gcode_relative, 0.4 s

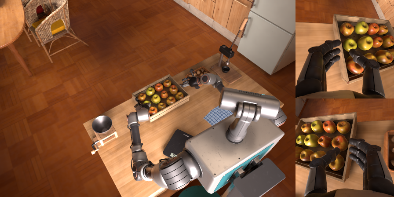R 724 -271 121, 67 37 -64, 29 -93 -23, 22, tips 0 -21 145, 23 19 147, 0 19 147, -23 19 147. L 709 94 120, 70 -31 -64, -21 -95 24, 21, tips 0 20 145, 23 -19 147, 0 -19 147, -23 -19 147. Base. Camera -172 465 1452, 55 -26 -80, -49 -87 -6

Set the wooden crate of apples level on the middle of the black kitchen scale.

T1 G91 G1 X19.6 Y0.2 Z-32.6 A0.0 B0.0 C0.0 S21.8
T2 G91 G1 X18.7 Y0.3 Z-32.4 A0.6 B0.0 C0.5 S22.0
